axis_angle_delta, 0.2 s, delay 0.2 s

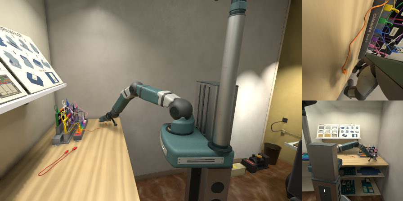R 580 -621 29, 0 -88 -47, 99 6 -11, 12, tips 17 28 106, 18 67 108, 6 44 74. Base. Camera 251 696 501, -6 -98 -20, -100 6 3

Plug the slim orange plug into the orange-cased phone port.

position: 0.0 0.0 -2.3; rotation: 0.94 0.23 -0.27 1.9; gripper: 1.2; thumb: 0.0 0.0 0.1; index: 0.0 0.0 0.0; middle: 0.0 0.0 0.0
base: 0.0 0.0 0.0
